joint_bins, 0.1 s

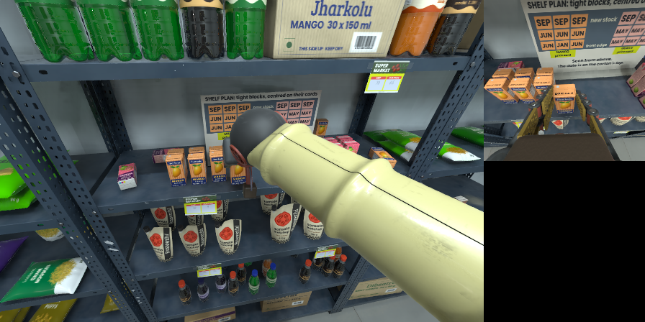R joints -22 -30 17 102 -27 43 34, 522 104 112, 80 -2 -60, -1 -100 1, 45. Torso joints 34. Base. Head -10 32. Camera 60 176 397, 83 -15 -53, -17 -98 0

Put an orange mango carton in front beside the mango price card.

115 130 129 126 117 133 143 69 128 128 128 128 128 128
